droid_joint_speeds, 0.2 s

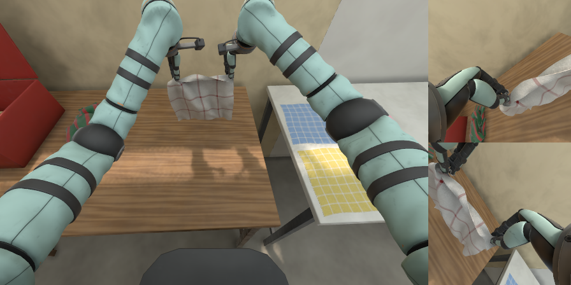R joints 81 26 -37 68 77 -99 58, 652 -49 1067, -1 0 -100, 95 30 -1, 0, tips 12 31 105, 18 40 105, 4 39 104. L joints 72 16 -16 76 58 -131 88, 643 121 1068, 0 0 -100, -96 -26 0, 0, tips 14 -29 104, 18 -40 105, 4 -36 104. Torso joints 255. Base. Head 0 46. Camera 134 0 1374, 61 0 -79, 0 -100 0

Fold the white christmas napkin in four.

[0.00, 0.00, 0.00, -0.01, 0.00, 0.01, -0.01, 1.00, 0.000, 0.000, 0.000, 0.000, 0.000, 0.000, 0.000, 0.000, 0.000, -0.02, 0.02, 0.00, 0.01, 0.01, 0.07, -0.05, 1.00, 0.000, 0.000, 0.000, 0.000, 0.000, 0.000, 0.000, 0.000, 0.000, 0.000, 0.000, 0.000, 0.00, 0.00, 0.00]
